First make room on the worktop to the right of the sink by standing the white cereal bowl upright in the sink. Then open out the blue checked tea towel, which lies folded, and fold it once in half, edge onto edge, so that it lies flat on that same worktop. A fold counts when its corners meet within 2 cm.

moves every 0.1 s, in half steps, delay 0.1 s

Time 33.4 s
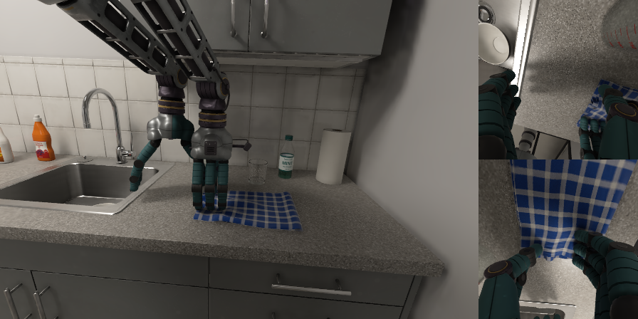C517 R486583412499600501505501400075t500447732i537550734m500550735r463549735e449433325 L446577425493600498596507526200t500615732i537387735m500388735r463387735e410449330

L500498496
hold
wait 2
R499492498500500500500t500502501i500498501m500497500r500498501 L496506500
R499480498499500498500t500508501i500492501m500491500r500492501 L496518500
R499478503499500498500t500511500i500489500m500489500r500489500 L493528499
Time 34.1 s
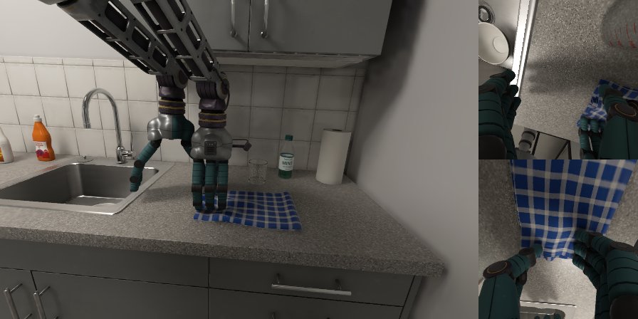C517 R486582412499600501505501400073t500448732i537549735m500549735r463549735e449432325 L446578425493600498596507526200t500616732i537387735m500388735r463387735e410451330

R496480506497500499500t500508499i500495499m500496499r500495499 L495526498
R498488510t500502500i500498500m500499500r500498500 L496520500
R498498512t500501500i500499500m500499500r500499500 L499516498
R499508507t500508498i500495499m500494499r500495499 L498510496
R500514504t500502500i500498500m500498500r500498500
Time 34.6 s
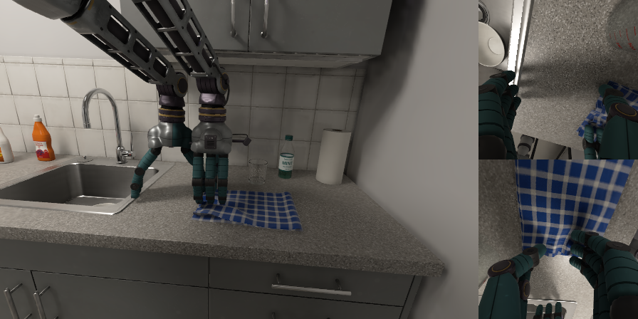C517 R486580415500600499505499400058t500456732i537541735m500542735r463541735e449435326 L446583426495600499596506526200t500616732i537387735m500388735r463387735e410454331

R501516502t500504500i500497500m500498500r500498500
R500516500t500509498i500495499m500495499r500495499
R499510498t500501500i500499500m500499500r500499500 Lt500498501
R498504494t500505499i500497499m500497499r500496499
R498504490t500505500i500497500m500497500r500497500
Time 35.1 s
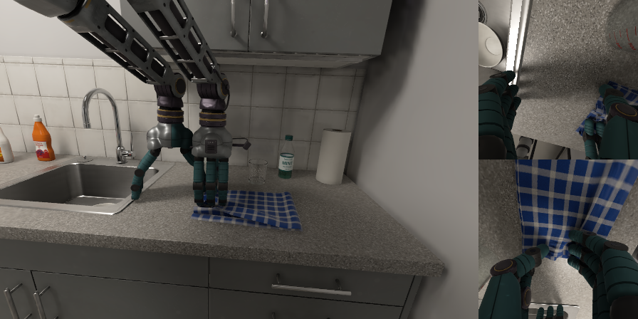C517 R486583416500600499505499400045t500463730i537536734m500537734r463537734e450437326 L446584426496600499596505526201t500617732i537387735m500388735r463387735e410453331

R499504487t500503500i500498500m500498500r500498500
R499502483500500500500t500501500
R498504481t500500501 Lt500497501
R500504480t500499501r500501501
R500502480t500499501i500501501m500501501
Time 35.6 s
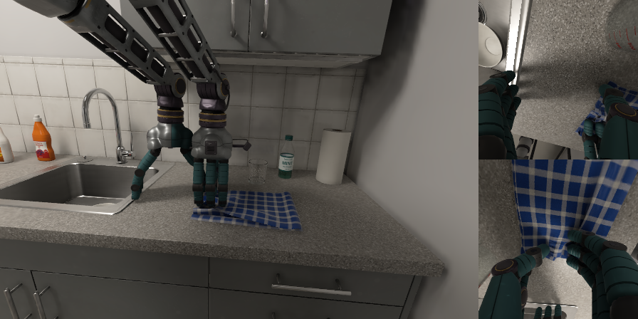C517 R486583413500600501505501400042t500464731i537534734m500534733r463534733e449434325 L446584426496600499597504526200t500616732i537387735m500388735r463387735e410453331

R500504480
R500504480
R500504480
R500504480t500501500 Lt500497501
hold
